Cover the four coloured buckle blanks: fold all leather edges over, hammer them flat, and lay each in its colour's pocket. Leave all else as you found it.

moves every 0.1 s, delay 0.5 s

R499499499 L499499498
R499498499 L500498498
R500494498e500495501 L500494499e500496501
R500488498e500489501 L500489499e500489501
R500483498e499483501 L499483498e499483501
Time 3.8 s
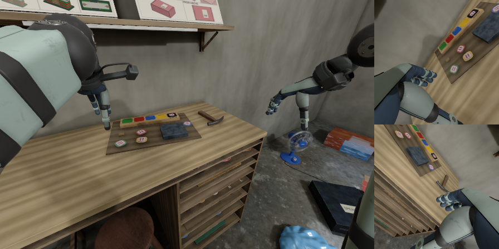C529 R567545341500600501458499591081t513490603i518589604m503590605r489590602e547511269 L448545339500600499543499410081t513510603i518411604m503411605r489410602e458520246 E475528

R499478498e500480501 L499479498e499481502
R499474499e503479500 L499475499e500480503
R499473499e504479500 L500473499e501481503
R500476499e502480501 L500476498e500481503
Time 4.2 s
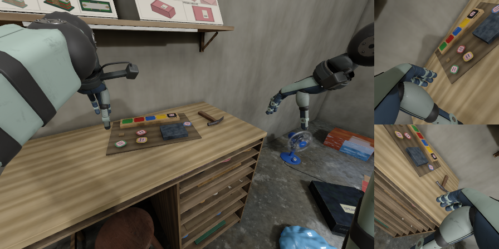C529 R567545341500600501458499591081t513490603i518589604m503590605r489590602e547511269 L448545339500600499543499410081t513510603i518411604m503411605r489410602e458520246 E475528

R500476498e501479501 L499477498e500480502
R500479498e499479501 L499479498e499479501
R499479498e499479501 L499479498e500479501
R499478499e500479501 L500478498e500480502
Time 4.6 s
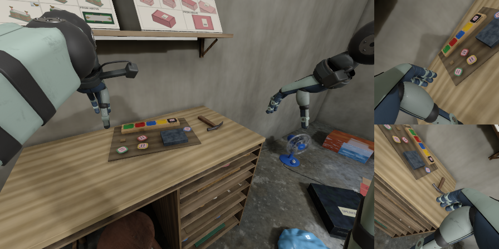C529 R566544341500600501458499591081t513490603i518589604m503590605r489590602e548511269 L448544340500600499543499410081t513510603i518411604m503411605r489410602e459521247 E475528

R500477499e501479501 L499477499e500480502
R500478499e500479501 L500479499e500479501
R499478498e499479501 L499479498e500479501
R499478498e500479501 L500478498e500480501
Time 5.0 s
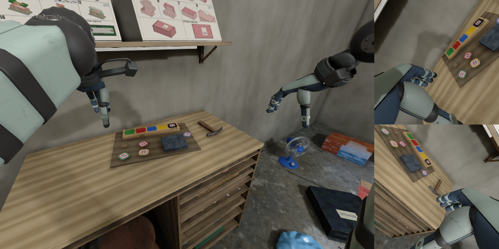C529 R567544341500600501458499591081t513490603i518589604m503590605r489590602e548511269 L448544339500600499543499410081t513510603i518411604m503411605r489410602e458521247 E475528

R499478498e500479501 L499478498e500480502
R500478499e500479501 L499479498e500480502
R500478499e500479502 L500478498e500480502
R500478498e500479502 L500478498e500479501
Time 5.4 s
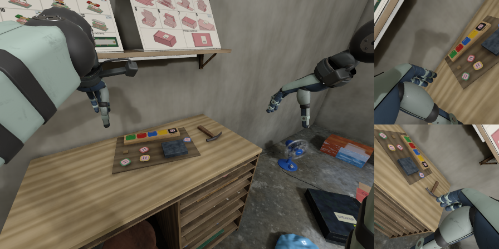C529 R566544341500600501458499591081t513490603i518589604m503590605r489590602e548511269 L448544339500600499543499410081t513510603i518411604m503411605r489410602e458521247 E475528

R499478498e500479501 L499478498e500479501
R499478498e499479501 L499479498e500480501
R499479498e499479501 L499479498e500480501
R499482498e497480502 L499482498e499480501
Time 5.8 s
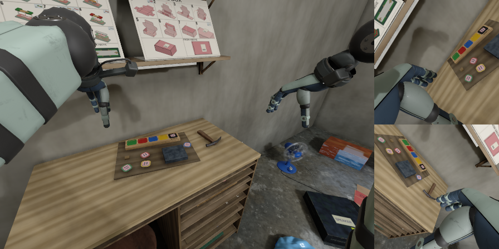C529 R567544341500600501458499591081t513490603i518589604m503590605r489590602e548511269 L448544339500600499543499410081t513510603i518411604m503411605r489410602e458521247 E475528

R500486499e496482503 L499487498e499481500
R500492499e497489502 L500493499e499489500
L500497499
hold
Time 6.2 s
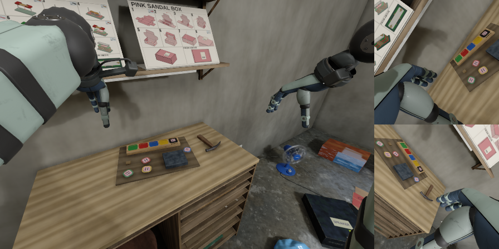C529 R567544341500600501458499591081t513490603i518589604m503590605r489590602e548511269 L448544339500600499543499410081t513510603i518411604m503411605r489410602e458521247 E475528

hold
hold
hold
B503501499
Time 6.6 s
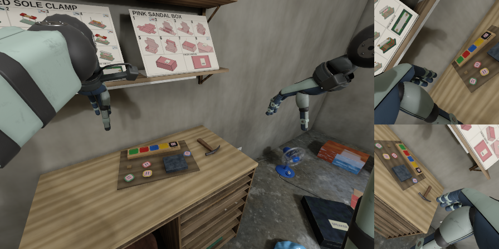C529 R567546341500600501458499591081t513490603i518589604m503590605r489590602e547511269 L448546340500600499543499410081t513510603i518411604m503411605r489410602e458520246 E475528

B513503495
R498499499 B526506490
B535509486
B537510486
B531508488
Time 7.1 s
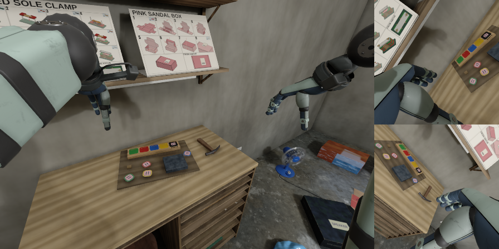C529 R567545341500600501458499591081t513490603i518589604m503590605r489590602e547511269 L448545339500600499543499410081t513510603i518411604m503411605r489410602e458520246 E475528

B518504493
hold
hold
B499500500
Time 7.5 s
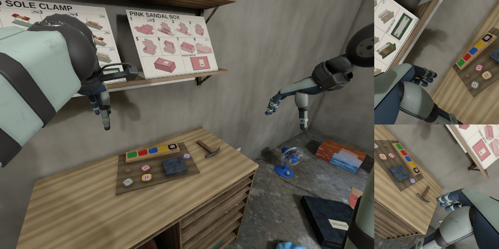C529 R566545341500600501458499591081t513490603i518589604m503590605r489590602e545511271 L448545340500600499543499410081t513510603i518411604m503411605r489410602e456521249 E475528

B502501499
B505501499
B506502498
B507502498
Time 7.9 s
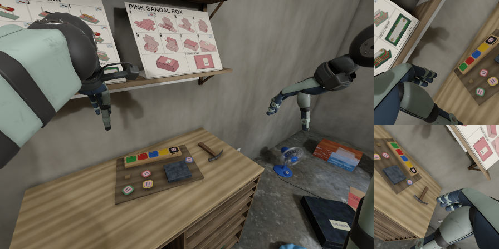C529 R567545340500600501458499591081t513490603i518589604m503590605r489590602e547511268 L449545338500600499543499410081t513510603i518411604m503411605r489410602e459520245 E475528

B507502497
B508502497
B508502496
B509502496
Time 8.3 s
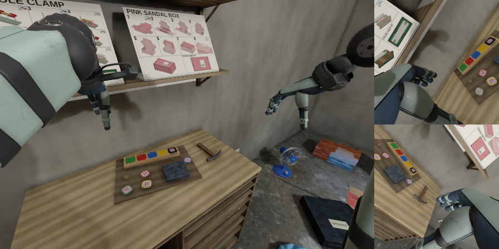C529 R566545341500600501458499591081t513490603i518589604m503590605r489590602e546511270 L448546340500600499543499410081t513510603i518411604m503411605r489410602e458521247 E475528

B509502497
B510503497
B510503496
B511503495
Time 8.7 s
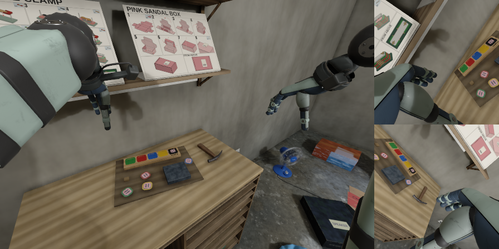C529 R567545341500600501458499591081t513490603i518589604m503590605r489590602e546511270 L448545339500600499543499410081t513510603i518411604m503411605r489410602e458520247 E475528

B511502496
B511502496
B510503496
B510503496
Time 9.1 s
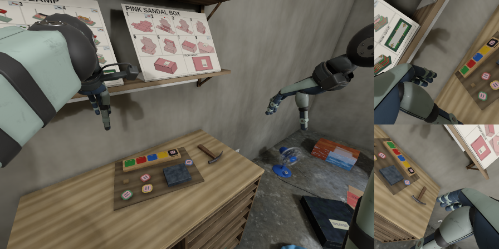C529 R566545341500600501458499591081t513490603i518589604m503590605r489590602e546511269 L448546339500600499543499410081t513510603i518411604m503411605r489410602e458520246 E475528

B510503496
B510502496
B509502496
B509502497
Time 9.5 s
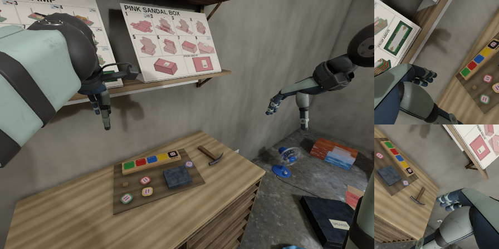C529 R567545341500600501458499591081t513490603i518589604m503590605r489590602e546511269 L448545339500600499543499410081t513510603i518411604m503411605r489410602e458520247 E475528

B508502497
B508502497
B507502497
B506502498
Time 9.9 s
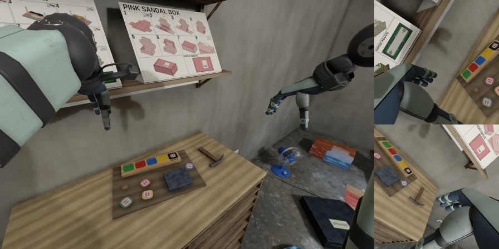C529 R567545341500600501458499591081t513490603i518589604m503590605r489590602e547511269 L448545339500600499543499410081t513510603i518411604m503411605r489410602e458520246 E475528

B504501498
B504501499
B503501499
hold
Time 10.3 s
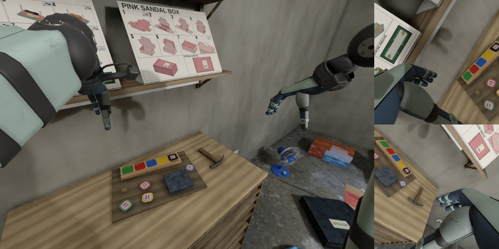C529 R567545341500600501458499591081t513490603i518589604m503590605r489590602e547511269 L448545339500600499543499410081t513510603i518411604m503411605r489410602e458520246 E475528

B501500499
hold
B501500500
B502501500
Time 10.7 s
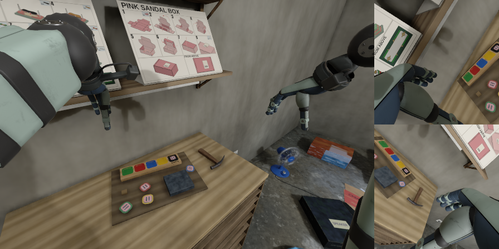C529 R567545341500600501458499591081t513490603i518589604m503590605r489590602e547511269 L448545339500600499543499410081t513510603i518411604m503411605r489410602e458520246 E475528

B503501499
B504501498
B504501498
B505501498
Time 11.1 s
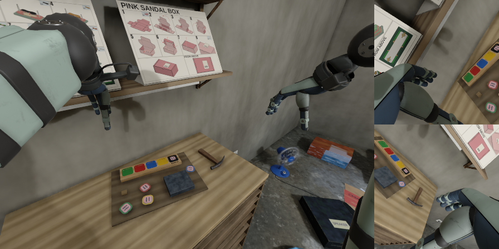C529 R567545341500600501458499591081t513490603i518589604m503590605r489590602e547511269 L448545339500600499543499410081t513510603i518411604m503411605r489410602e458520246 E475528

B505501498
B505501498
B505501498
B504501498
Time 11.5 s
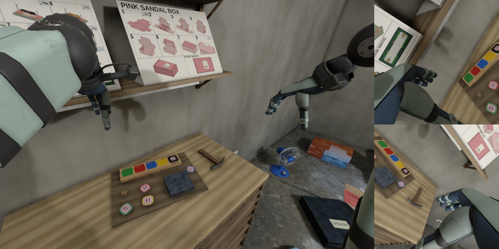C529 R566545341500600501458499591081t513490603i518589604m503590605r489590602e547511269 L448545339500600499543499410081t513510603i518411604m503411605r489410602e458520247 E475528

B504501499
B503501499
B503501499
hold
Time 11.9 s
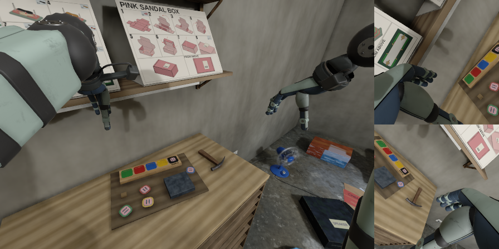C529 R567545341500600501458499591081t513490603i518589604m503590605r489590602e547511269 L448545339500600499543499410081t513510603i518411604m503411605r489410602e458520246 E475528

hold
hold
hold
E507508
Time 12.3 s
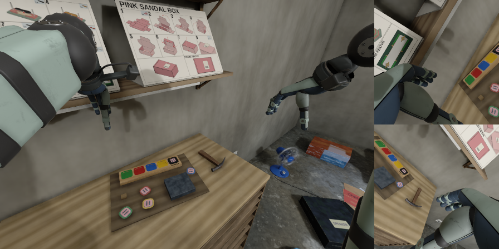C529 R567545341500600501458499591081t513490603i518589604m503590605r489590602e547511269 L448545339500600499543499410081t513510603i518411604m503411605r489410602e458520246 E475528

E527531
E551558
E565575
E560569
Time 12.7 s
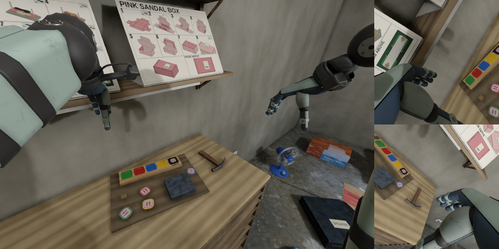C529 R567545341500600501458499591081t513490603i518589604m503590605r489590602e547511269 L448545339500600499543499410081t513510603i518411604m503411605r489410602e458520246 E475528

E540545
hold
hold
hold
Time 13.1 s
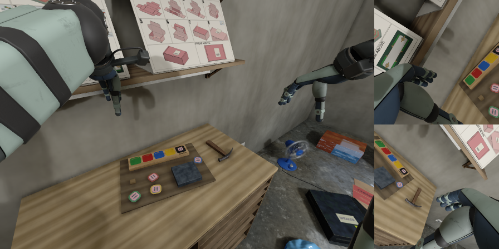C537 R580542333500600501470499595081t513490603i518589604m503590605r489590602e552507264 L463542346500600499531499405081t513510603i518411604m503411605r489410602e461517252 E482536

hold
hold
hold
hold
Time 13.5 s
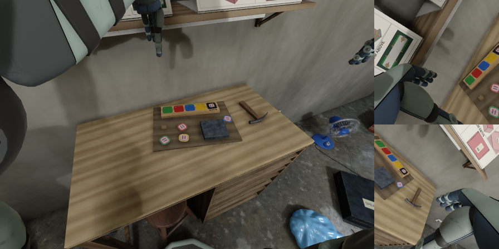C548 R597538320500600501486499599081t513490603i518589604m503590605r489590602e557503257 L483538352500600499514499401081t513510603i518411604m503411605r489410602e466513260 E492548

Ri499500500m500492500r500497501
Ri497500500m500471494r500480500
Ri496500500m501453476r501451484
Ri496500500m502457464r502449462
Rm502476467r502466457
Rr501490471
Rm500498492r501498489
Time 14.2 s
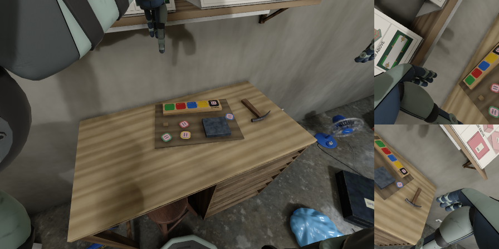C548 R597538319500600501487499599081t513490603i517589604m503579605r489584603e557503256 L484538353500600499514499401081t513510603i518411604m503411605r489410602e466513261 E492548

Rm500499495r500500495
Rr500500496 Lt501500500i500499500
Lt520487502i501492497m500496500r500499500
Lt544462495i502484491m500486497r499492497
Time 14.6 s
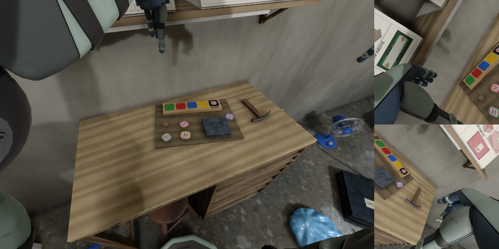C548 R597538319500600501487499599060t513489603i513588604m505537568r491533562e557503256 L484538353500600499514499401081t513510603i518411604m503411605r489410602e466513261 E492548

Lt549437479i504471480m500470488r498483492
Lt526424463i504473479m500472487r497479488
Lt496436463i503483485m500479487r497478485
Lt484460476m500490492r498487490
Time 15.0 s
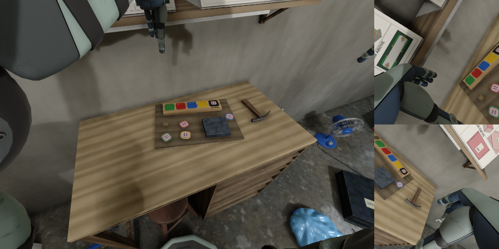C548 R597538319500600501487499599060t513489603i513588604m505536563r491534556e557503256 L484538353500600499514499401081t517508604i518410604m503410605r489410602e466513261 E492548

Lt489483488m500493494r499494495
Lt493496500i501503503m500506504r500501501
Lt492506509i502510509m501546515r501529515
Lt487512514i502516513m501584495r504572506
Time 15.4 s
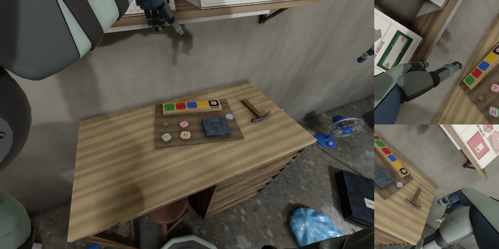C548 R597538319500600501487499599060t513489603i513588604m505536563r491533556e557503256 L484538353500600499514499401040t564432574i522382584m503379593r487388591e466513261 E492548

Lt481516512i501520513m501580462r506583471
Lt483511507i501513507m501545449r505556449
Lt489507503
Lt495502499i500502500m500500487
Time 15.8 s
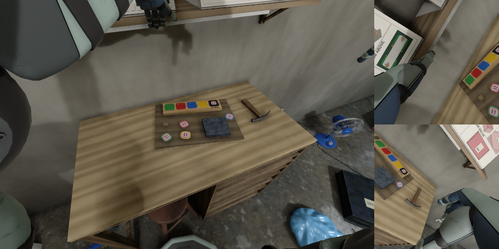C548 R597538319500600501487499599060t513489603i513588604m505536563r491533556e557503256 L484538353500600499514499401018t549417567i523386588m503388599r486388591e466513261 E492548

Lt499502501i500501500m500500496r500499494
R495502500t500502501i500497501 L498502499t500503501i500499499
R485510503500498500500t500506501i500494501e486500502 L496510497501501500500t500501500
R475518506500497500500t500508501i500491497e477499500 L493518496502502500500t500501500
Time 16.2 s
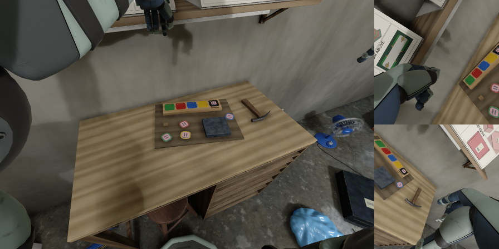C548 R598538319500600501487499599060t513489603i513588604m505536563r491533556e557503256 L484538353500600499514499401000t528432579i524408603m505466556r492469552e466513261 E492548

R467524508500496500500t500510496i500490492e471501503 L491523495502502500500t499501500
R462528509500495499500t500510494i500492489 L491526494502502500500
R461531510500495499500t500507494i500493488 L492529494503503500500
R461531511500495500500i500497494 L492530495503503499500
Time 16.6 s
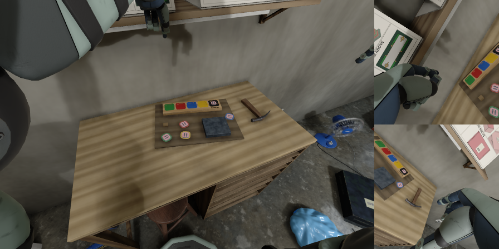C548 R595540320500600501486499599057t513491604i513584605m505536563r491533556e554503257 L483540352499600499513499401000t528434580i524411604m505466554r492468549e464512260 E492548

R461531511500496500500i500496496e473507506 L491531495503502499500
R462530510499496500500t499495491i500497498e476507503 L491530494503502500500
R472522506500496500500t499499488i500497499 L491531493503503500500
R487509502500498500500t500502492 L493527494502503500500
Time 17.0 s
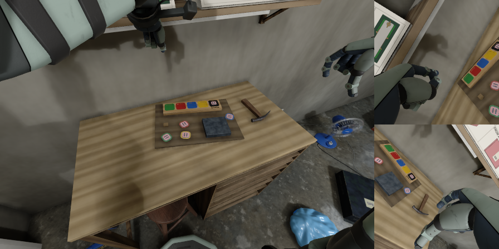C548 R581551325501600501479500598033t516509603i513572595m505536563r491533556e541504259 L481551351499600503510503401000t527435580i524411604m505466554r492468549e458508256 E492548

Rt500504494 L496515496501502500500
Rt500504496
Rt500501500i500499500
Rt500502500i501496499m500500499r500500499
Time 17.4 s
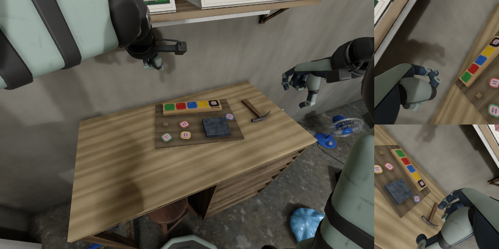C548 R566563329500600500473500596033t513506597i513567591m505536563r491533556e531507261 L477564349500600507506507400000t527435580i524411604m505466554r492468549e452507254 E492548

Rt500502500i500500499
Rt500502499i500501500
R499499498 L498499499
Rm500500501r500500501
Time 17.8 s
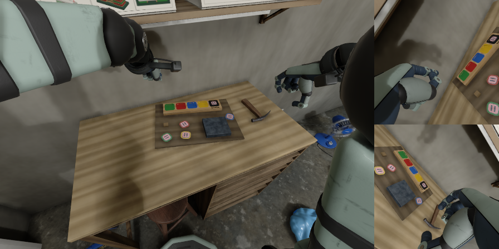C548 R565564330500600500473500596029t513510591i513566591m505536563r491533556e531508261 L476568348500600508504508400000t527435580i524411604m505466554r492468549e450507254 E492548

R499499498
hold
hold
hold
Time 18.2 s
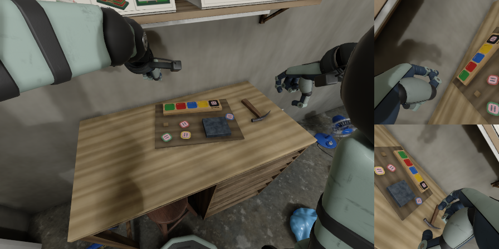C548 R565564329500600500473500596027t513512591i513566591m505536562r491533555e531508261 L476568348500600508504508400000t527435580i524411604m505466554r492468549e450507254 E492548

R499500499
R499503501
R498508505499499500500e504500505
R497515509497498500500e507500508
R496521512497497499500e509501511
R495527515496497499500e510502513
R492532517496496499500e512503516
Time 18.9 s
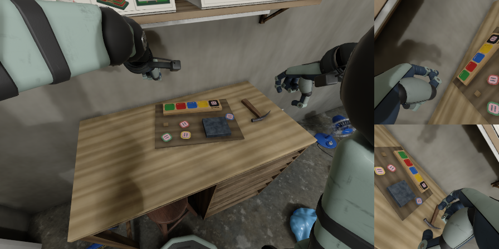C548 R565564329500600500473500596027t513512591i513566591m505536563r491534556e530508262 L476568348500600508504508400000t527435580i524411604m505466554r492468549e450507254 E492548

R488536518496495499500e513504518
R485540518495494499500e514505519
R481543517495494499500e516507521
R476544516496493499500e517508521
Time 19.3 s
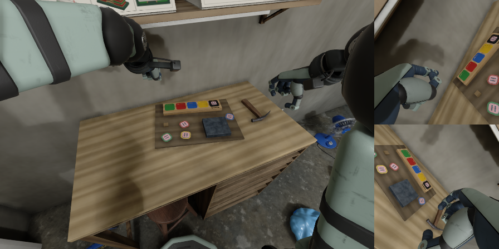C548 R564571334501600496470504595027t513512591i513566591m505536563r491534556e534508265 L476568348500600508504508400000t527435580i524411604m505466554r492468549e450507254 E492548

R472544514497492499500e518509521
R468543512498492499500e519510522
R465539510499492500500e518511522
R462534507500492500500e519513521
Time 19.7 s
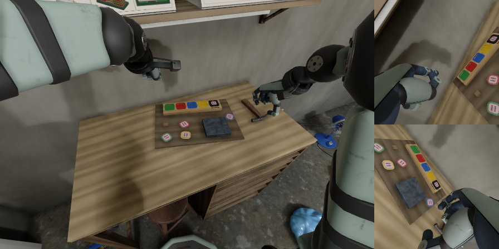C548 R559587342503599489463512592027t513512591i513566591m505536563r491534556e540510273 L476568348500600508504508400000t527435580i524411604m505466554r492468549e450507254 E492548

R461529505501493501500e520514519
R460523504501493501500e520515518
R461516503502493501500e519515517
R463510502503494502500e519515516
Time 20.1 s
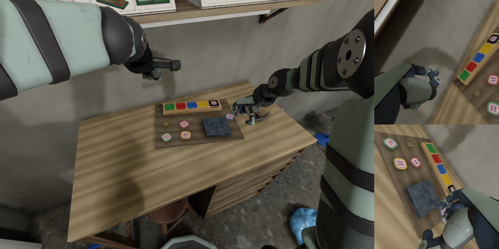C548 R545608349505599484452516586027t513512591i513566591m505536563r491534556e548514282 L476568348500600508504508400000t527435580i524411604m505466554r492468549e450507254 E492548

R466503502504496502500e518514514
R470498501504496502500e517514512
R474494501504497502500e516514510
R478491502504498501500e515514509
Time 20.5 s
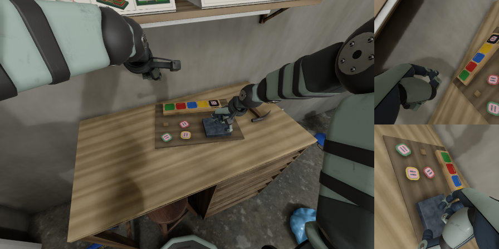C548 R530618351506599485444515581027t513512591i513566591m505536563r491534556e556520289 L476568348500600508504508400000t527435580i524411604m505466554r492468549e450507254 E492548

R483489502504499501500e514512508
R487489502504499501500e512511506
R490489501503499501500e510509505
R493491501502500501500e508508504
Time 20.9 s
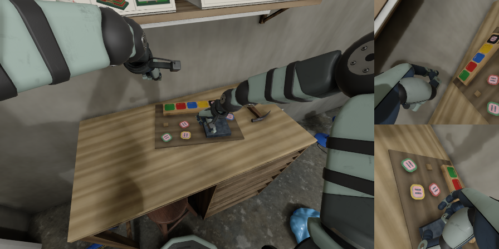C548 R517619353504600491438509578027t513512591i513566591m505536563r491534556e564525294 L476568348500600508504508400000t527435580i524411604m505466554r492468549e450507254 E492548

R495491501502500501500e506506503
R497494500e503505502
R498496499501500500500e501503502
Re500501501
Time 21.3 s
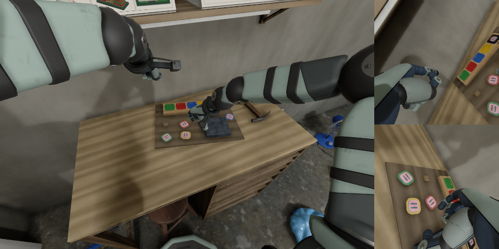C548 R510615354502600496437504578027t513512591i513566591m505536563r491534556e569529296 L476568348500600508504508400000t527435580i524411604m505466554r492468549e450507254 E492548

hold
R500500499
hold
hold
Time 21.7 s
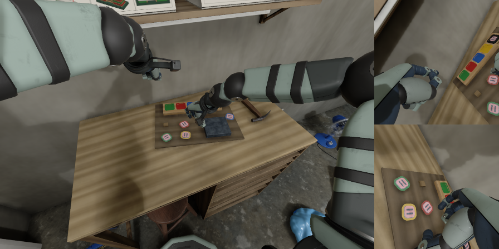C548 R508612355501600498437502578027t513512591i513566591m505536563r491534556e571531297 L476568348500600508504508400000t527435580i524411604m505466554r492468549e450507254 E492548

R493504499 L496513497502501500500
R486509500 L492527495503502500500
R481512500 L489537494503503500500
R479514500 L488541493503504499500
R477515500 L488545493504504499500
R476516501 L488545492504504500500
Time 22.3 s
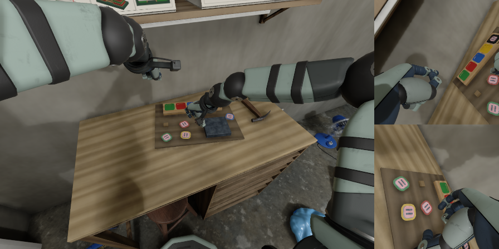C548 R507613355501600499437502578027t513512591i513566591m505536563r491534556e570531297 L475570348500600509504509400000t527435580i524411604m505466554r492468549e449507254 E492548

R476517501 L488546492504504500500
R476517500 L488546492504504500500
R476516500 L487546493504504500500
R477516500 L488546493504504500500
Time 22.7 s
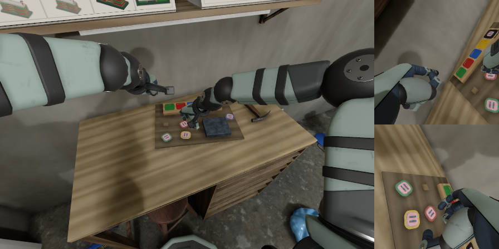C548 R499619356501600499437502578027t513512591i513566591m505536563r491534556e563534301 L471587346501599513499514401000t527435580i524411604m505466554r492468549e444508257 E492548

R479515500500501501500 L488545493505504500500
R480514500 L488544493505504500500
R482512501 L489540493504504500500
R484510500 L491536494503503500500
